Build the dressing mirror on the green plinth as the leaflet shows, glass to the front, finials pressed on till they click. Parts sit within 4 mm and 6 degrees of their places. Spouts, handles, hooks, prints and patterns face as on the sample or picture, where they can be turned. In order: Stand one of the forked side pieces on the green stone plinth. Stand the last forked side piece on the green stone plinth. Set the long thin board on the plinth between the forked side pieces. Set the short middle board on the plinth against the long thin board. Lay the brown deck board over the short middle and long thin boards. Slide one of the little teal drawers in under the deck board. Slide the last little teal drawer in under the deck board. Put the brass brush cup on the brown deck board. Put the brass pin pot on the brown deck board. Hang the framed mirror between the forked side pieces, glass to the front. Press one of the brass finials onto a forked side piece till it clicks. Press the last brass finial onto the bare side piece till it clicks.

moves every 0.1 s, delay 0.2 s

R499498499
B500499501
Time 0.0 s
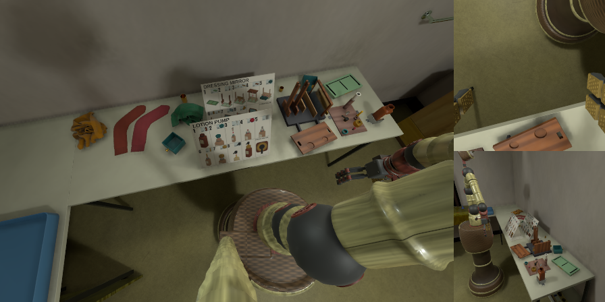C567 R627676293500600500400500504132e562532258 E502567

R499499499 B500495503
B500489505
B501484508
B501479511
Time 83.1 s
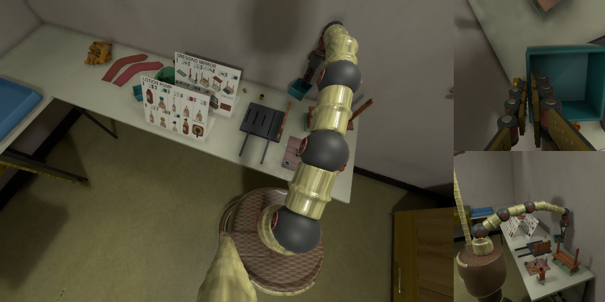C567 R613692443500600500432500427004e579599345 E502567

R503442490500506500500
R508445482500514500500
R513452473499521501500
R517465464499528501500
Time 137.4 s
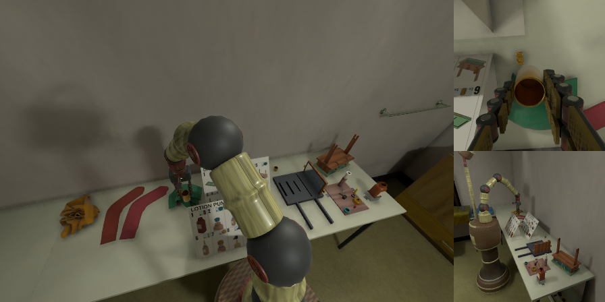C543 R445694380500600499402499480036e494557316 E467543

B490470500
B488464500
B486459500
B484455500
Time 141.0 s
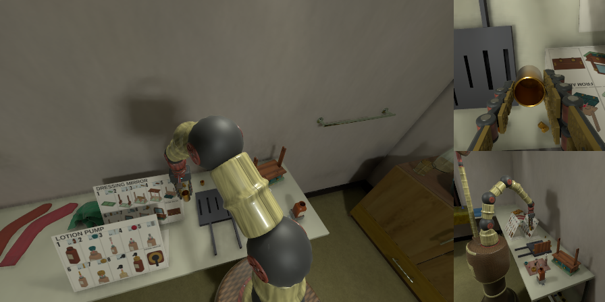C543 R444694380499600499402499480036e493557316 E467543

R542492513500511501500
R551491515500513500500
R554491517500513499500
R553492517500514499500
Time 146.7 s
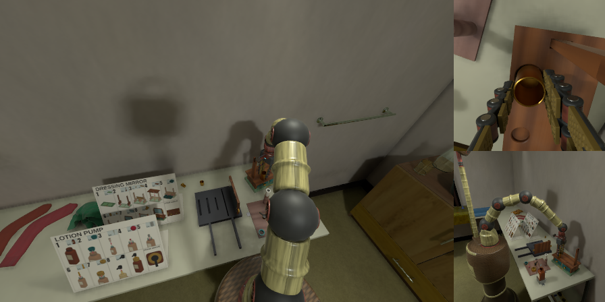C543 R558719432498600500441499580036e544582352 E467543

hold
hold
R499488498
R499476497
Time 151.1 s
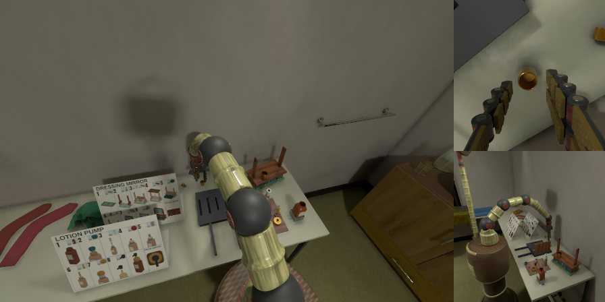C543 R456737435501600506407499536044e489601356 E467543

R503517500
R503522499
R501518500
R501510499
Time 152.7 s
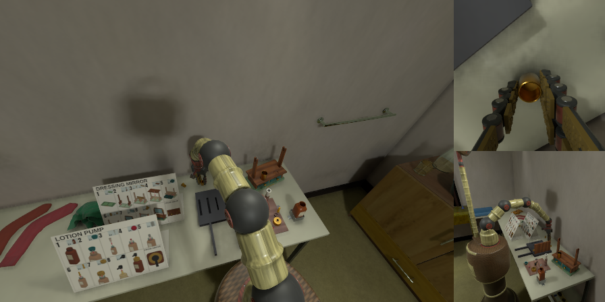C543 R456746436501600507407499536027e488607358 E467543

hold
R501492499
R501486499
R500478499
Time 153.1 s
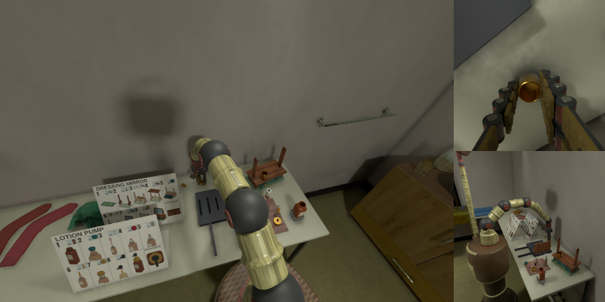C543 R456746436501600507407499536027e488607358 E467543

R501477498
R500482499
hold
hold
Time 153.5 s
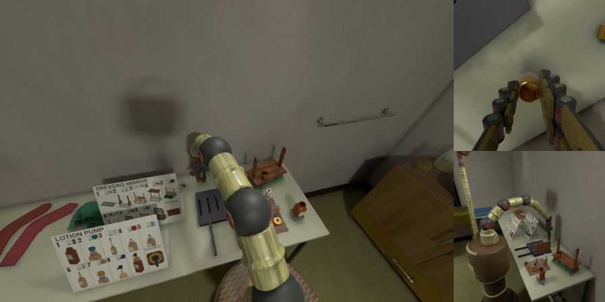C543 R456737436501600507407498536027e489602356 E467543

hold
R501485500
R502470499
R505454498
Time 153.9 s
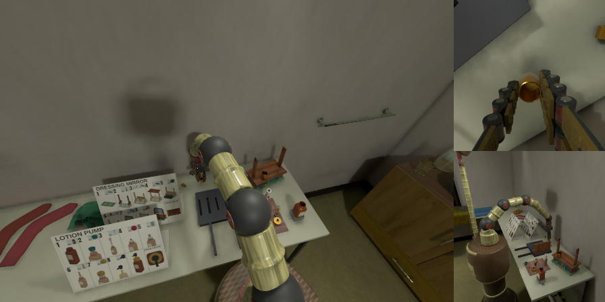C543 R456737435501600506407499536027e489601356 E467543

R510448495499501500500
R518446494499503500500
R527451493499505499500
R538461490499506499500
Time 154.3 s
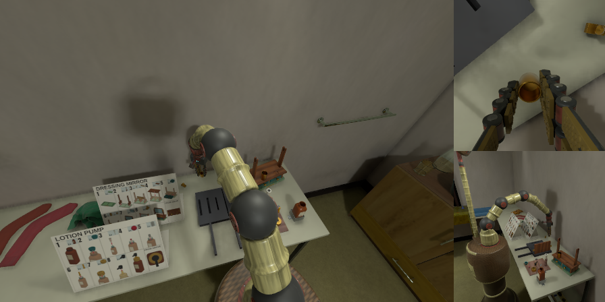C543 R458721435501600507407498536027e492590351 E467543

R546470488499507500500
R551480485499508500500
R554486485499508499500
R555491484500508499500
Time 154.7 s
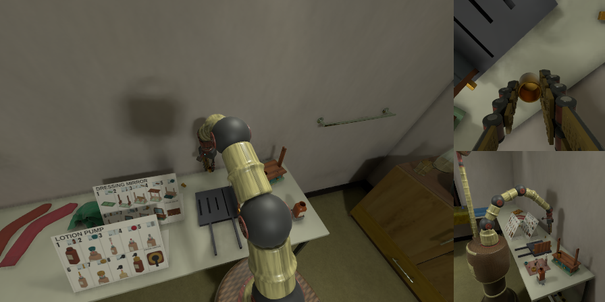C543 R473705431501600506410498544027e502576345 E467543

R554492485500509499500
R554493484499509499500
R554493485499508500500
R555493484500508500500
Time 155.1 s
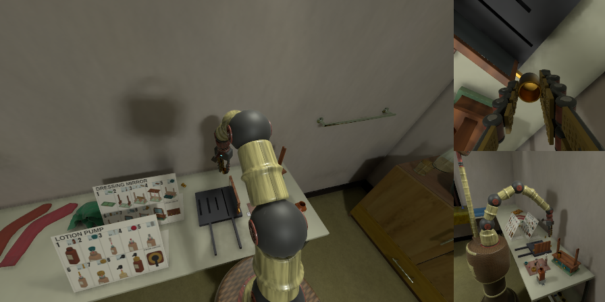C543 R498700424502600506417498556027e512567339 E467543

R555493483500509499500
R554492484500509499500
R553493484499508499500
R553493484500508499500
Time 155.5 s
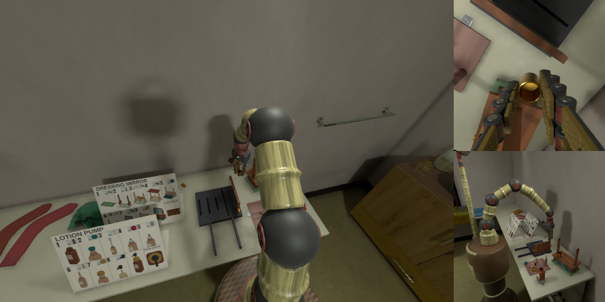C543 R520698418502600506425498566027e523562334 E467543

R553493484500509499500
R554492485500509499500
R554493484499509499500
R554493484500508500500
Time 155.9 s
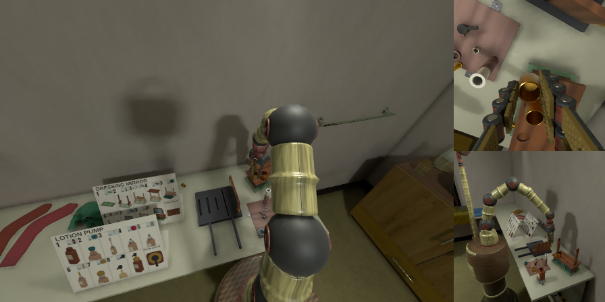C543 R540696412503600505432498574027e533558329 E467543

R554493485500508500500
R554494487500509499500
R553497493499509499500
R549505506499509499500
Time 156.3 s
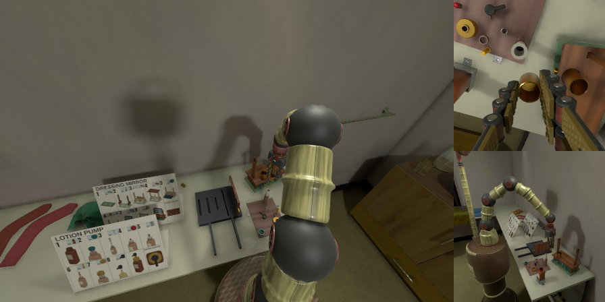C543 R563694406503600505442498581027e542556325 E467543

R542514520500508499500
R526521535500506499500
R510525544
R496526548501501499500
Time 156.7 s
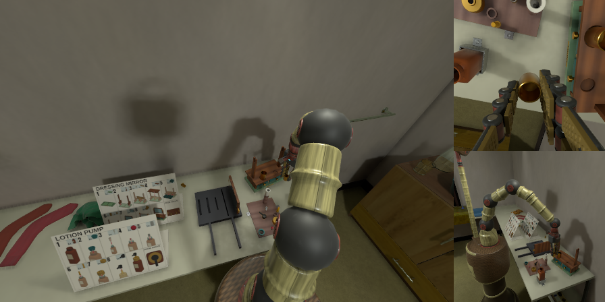C543 R583696408503600503453499588027e552561330 E467543

R489526548
R487525547
R488525545
R491523535
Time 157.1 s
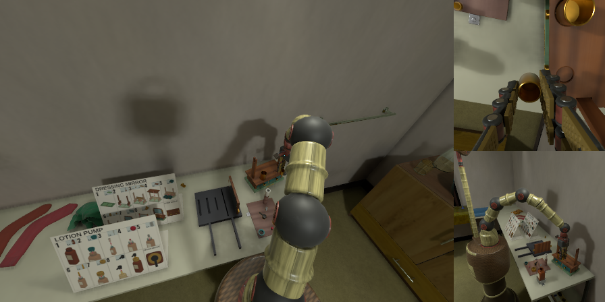C543 R584709429504600502456500590027e555576345 E467543

R493519523
R496510510
R497501503
hold
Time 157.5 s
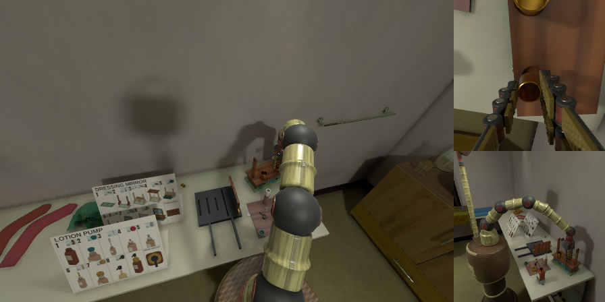C543 R582719442504600503455499590027e554590355 E467543

hold
hold
hold
R499498499
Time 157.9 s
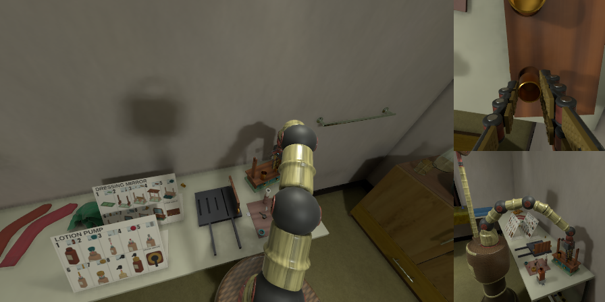C543 R582719443504600504455499589027e554590356 E467543

hold
R499498498
R499498498
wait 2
R500501499
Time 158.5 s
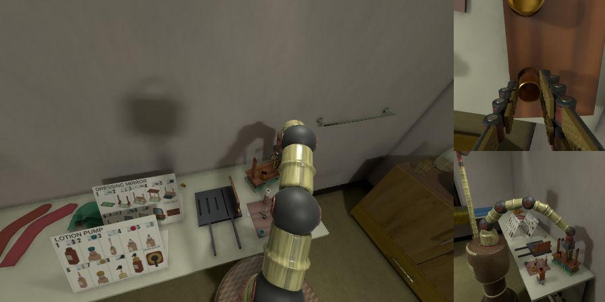C543 R581719443504600503455499589027e554591356 E467543

R500504498
R500506498
R500505498
R500505498
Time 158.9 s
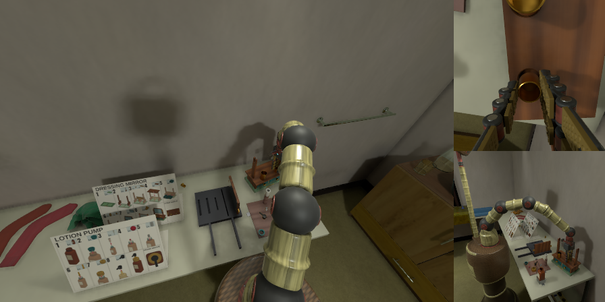C543 R581720443504600503455499589027e554591357 E467543

R499505498
R499505499
R499504499
R500501499
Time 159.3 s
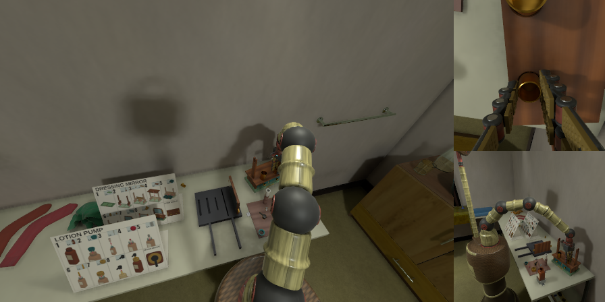C543 R581724443504600503455499589027e554593357 E467543

hold
hold
R500500498500500500512
hold
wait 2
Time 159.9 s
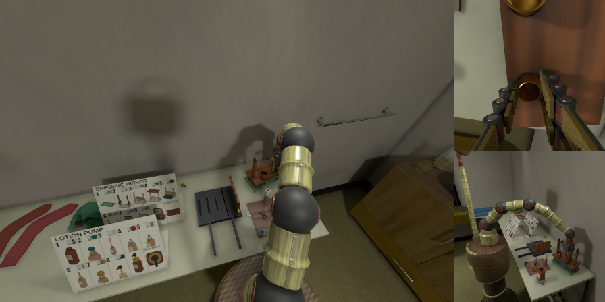C543 R581725443504600503455499589027e555594358 E467543

hold
hold
hold
hold
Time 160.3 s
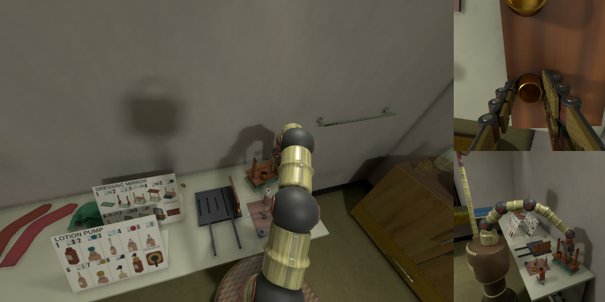C543 R581725443504600503455499589038e555594358 E467543

R500490498
R500479497
R500467488500499500500
R499460474500497500500
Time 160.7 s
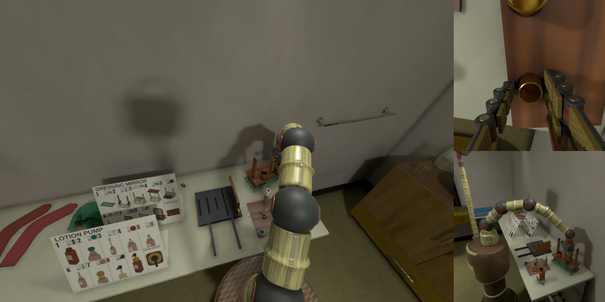C543 R581724442504600503455499589039e555594357 E467543

R493459464500494500500
R484462460500489500500
R475471461499485501493
R469479466498482501500
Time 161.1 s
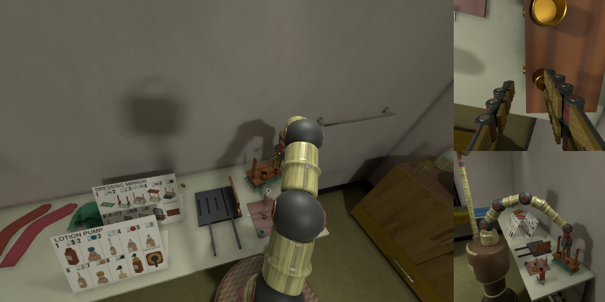C543 R580710434504600504451498587039e552579348 E467543

R465488470498481501500
R464493474498481501500
R463496475498481501500
R463497477499480501500
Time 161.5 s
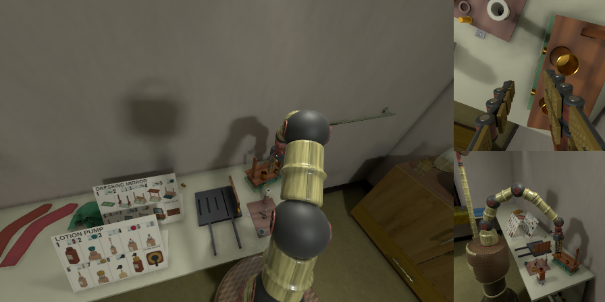C543 R568700421503600505432498573036e546566337 E467543

R463498478499480501500
R463499478499481501500
R463500479499481501500
R463499479499481501500
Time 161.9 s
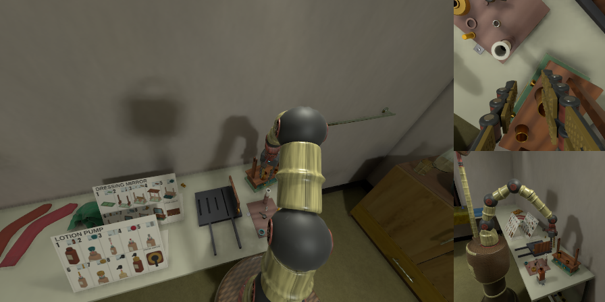C543 R553700411501600504414499551032e539561331 E467543

R463499478498481501500
R463499479499481501500
R463500479499481500500
R464500478499481500500
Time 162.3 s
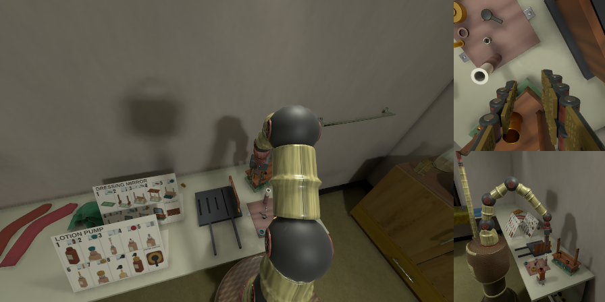C543 R537700403500600502403499525032e533557327 E467543

R464502479499481501500
R464505479499481501500
R468509482499483500500
R476513486499488500500
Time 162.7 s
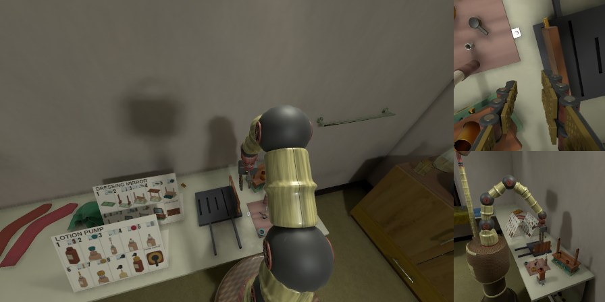C543 R522701395500600501400500497032e526555323 E467543

R486512491499493501500
R495506495
hold
hold
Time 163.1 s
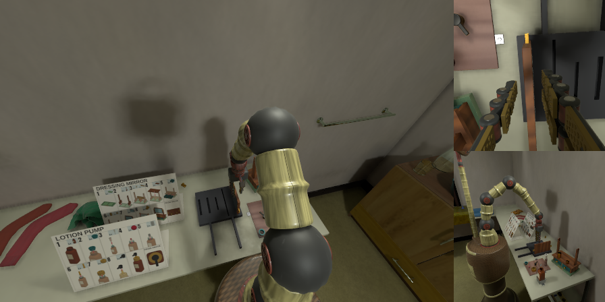C543 R512706389500600500402500478032e521557323 E467543

hold
hold
R501506501
R502514501
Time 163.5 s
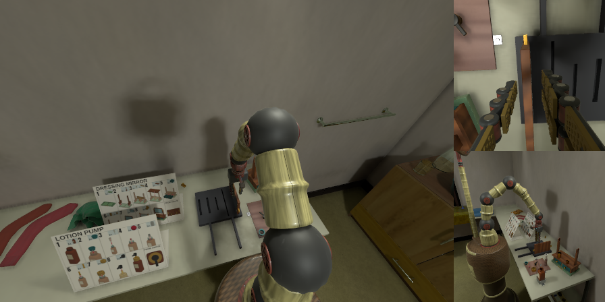C543 R511707389499600499403499478032e521557323 E467543

R502518500
R501516500
R501514499
R500513498
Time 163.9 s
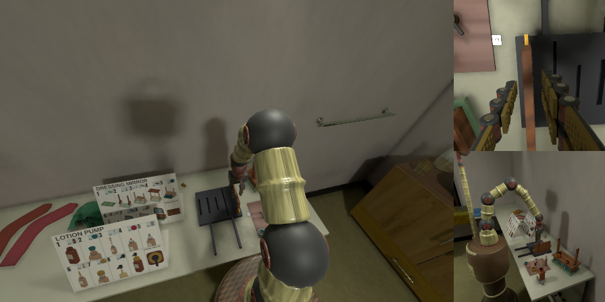C543 R512711390499600499403499478032e521560327 E467543

R500507498
hold
R500498499
R500498499501499500468
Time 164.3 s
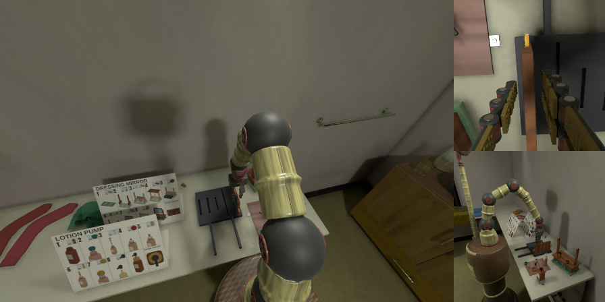C543 R512718389499600499403499478032e521563330 E467543

hold
R500498499500500500500
hold
hold
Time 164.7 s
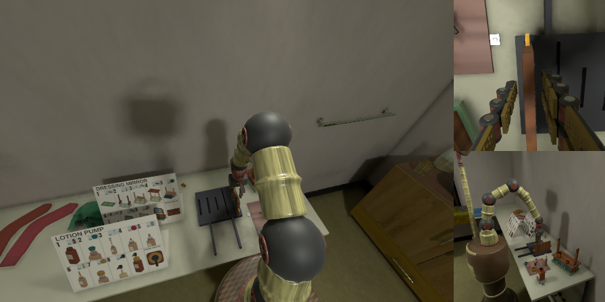C543 R512718390499600500403499477032e521563330 E467543

hold
hold
hold
hold
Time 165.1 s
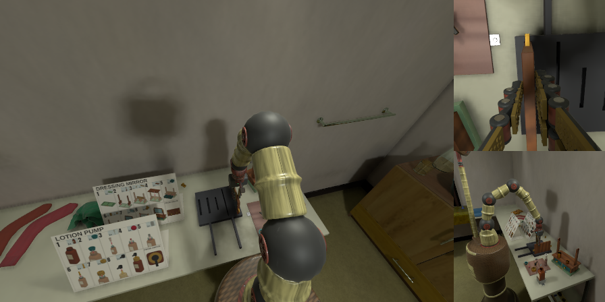C543 R512718390499600499403499477014e521563330 E467543

hold
hold
R500493499
R500486499
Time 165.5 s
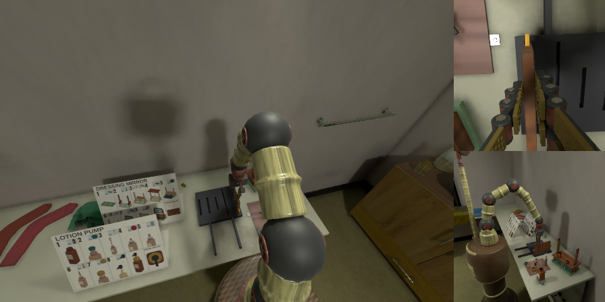C543 R512718390499600499403499477013e521563330 E467543

R499478499
R500474498
R500481498
hold
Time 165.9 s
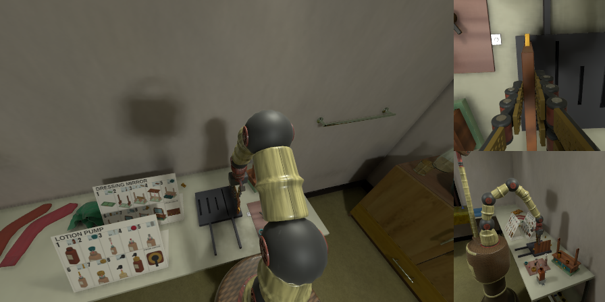C543 R512713389499600499403499477013e521560327 E467543

hold
hold
R504486503501497500500
R510472506501493500500
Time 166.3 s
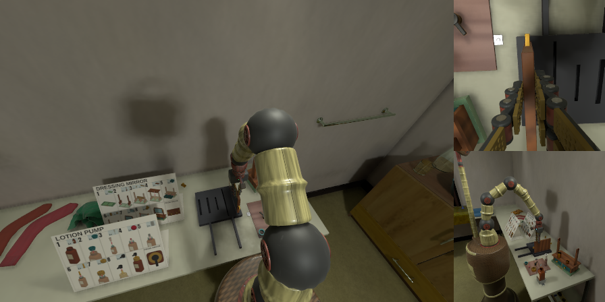C543 R512709390499600499403499477013e521558325 E467543

R518460511501486500500
R526457516501481500500
R531456521501478500500
R533458523501476500500
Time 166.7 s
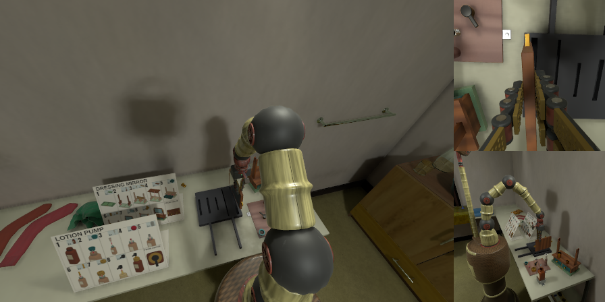C543 R515702391499600499405499470013e524554321 E467543

R533459524501475499500
R533459523501475499500
R533459522501475499500
R533459522501475500500
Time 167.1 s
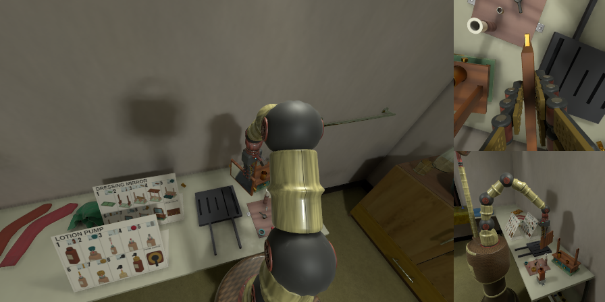C543 R529683402499600499423499437013e529550318 E467543

R534459522501475500500
R534459522501475500500
R533459522501475500500
R532459522501475500500
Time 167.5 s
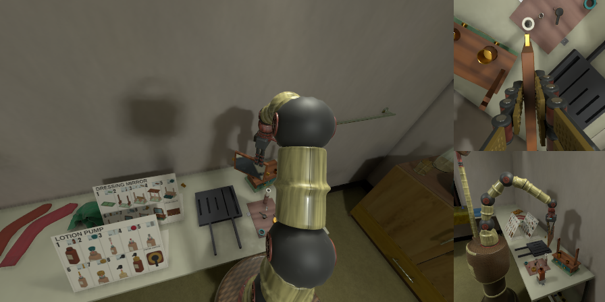C543 R544666411500600499451499413013e534549319 E467543

R533459523502475499500
R533460523501475499500
R533461523501475500500
R533464526501474500500
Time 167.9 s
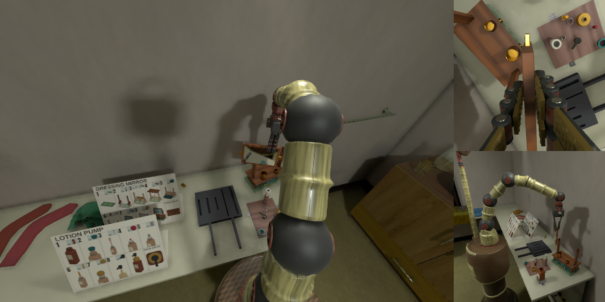C543 R558650421500600499487499401013e539550322 E467543

R532472533501474500500
R529484539501476500500
R519505543501482500500
R509522541501488500500
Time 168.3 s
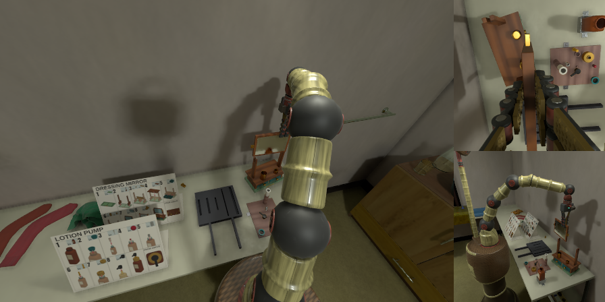C543 R572636433500600499525499403013e545555332 E467543

R500528529501494500500
R497523516
R497511503
R498501497501500500500
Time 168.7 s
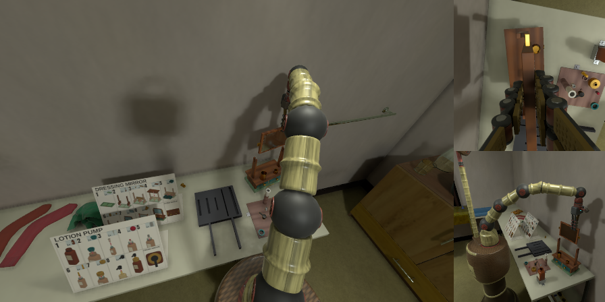C543 R577643449500600499543499410013e549570347 E467543

hold
hold
R499499500499500501500
hold
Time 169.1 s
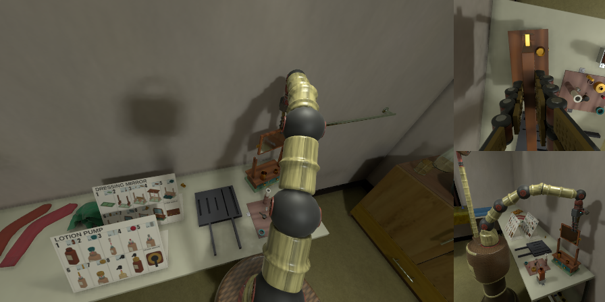C543 R577646451501600501544500410013e550571348 E467543

R499502498
R499508496
R499511496
R499509497
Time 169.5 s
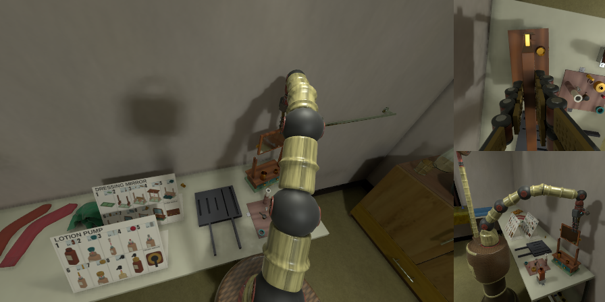C543 R577647451500600500544500410013e550572349 E467543

R499505498
R499504498
R499507498
R500514498
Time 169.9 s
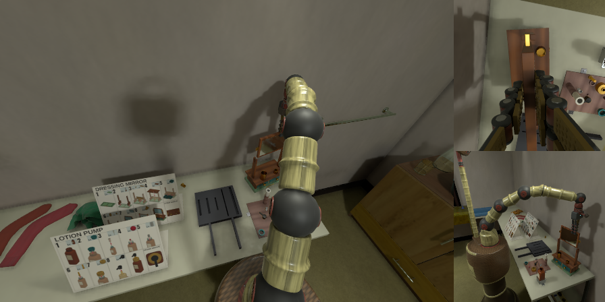C543 R577652451501600500544500410013e550572349 E467543

R500520498
R500522497
R499518498
R499512497
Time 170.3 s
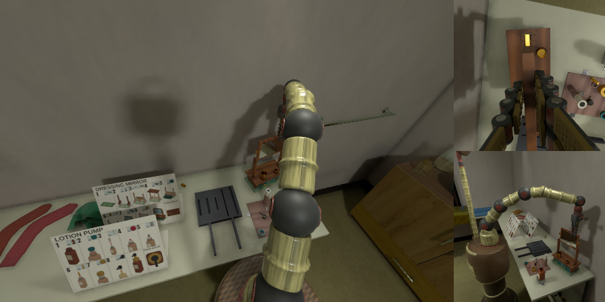C543 R577659451501600500544500410013e550574350 E467543

R499506498
hold
hold
hold
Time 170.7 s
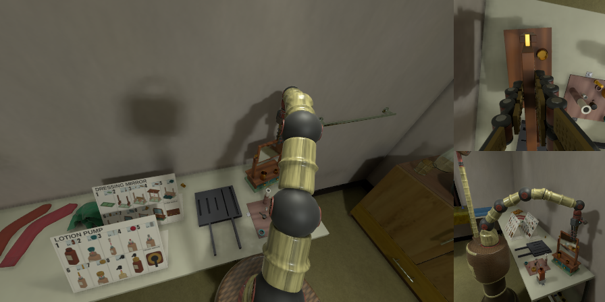C543 R577666451501600500544500410013e550575350 E467543

hold
R500497497
R500496496
hold
hold
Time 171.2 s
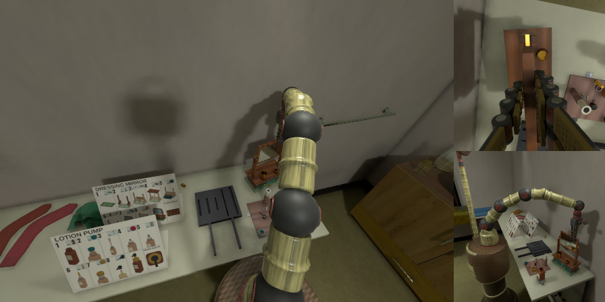C543 R577666451501600500544500410013e550575350 E467543

hold
hold
R499498498
R499500498
R499502498
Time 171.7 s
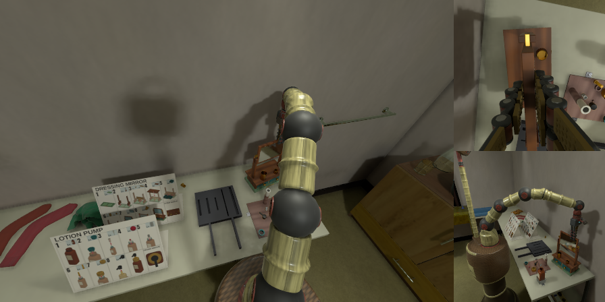C543 R577666451501600500544500410013e550575350 E467543

R500503498
R500503498
R500503498
R499503498
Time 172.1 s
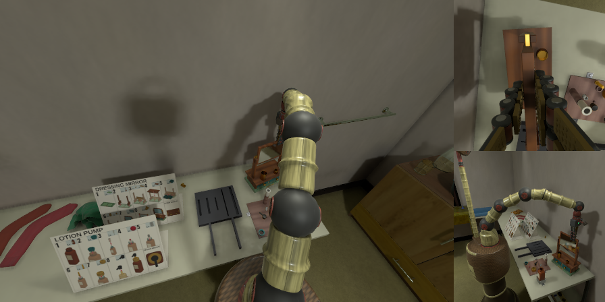C543 R577668451501600500544500410013e550575350 E467543

R499503498
R499503498
R500503498
R500503498
